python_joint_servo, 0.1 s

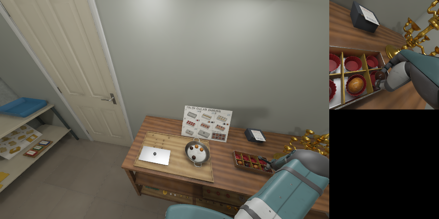R joints 46 64 83 -7 5, 537 -470 50, 7 0 -100, 64 -77 5, 14, tips 15 26 124, 15 66 125, 7 44 69. Torso joints 747. Base. Camera 24 191 890, 76 16 -63, 21 -98 0
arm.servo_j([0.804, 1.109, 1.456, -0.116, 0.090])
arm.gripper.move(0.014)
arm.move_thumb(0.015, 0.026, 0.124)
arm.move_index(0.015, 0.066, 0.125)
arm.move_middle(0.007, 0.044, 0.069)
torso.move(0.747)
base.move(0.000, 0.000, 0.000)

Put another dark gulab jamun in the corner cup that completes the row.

arm.servo_j([0.805, 1.131, 1.444, -0.130, 0.090])
arm.gripper.move(0.000)
arm.move_thumb(0.016, 0.031, 0.124)
arm.move_index(0.016, 0.062, 0.125)
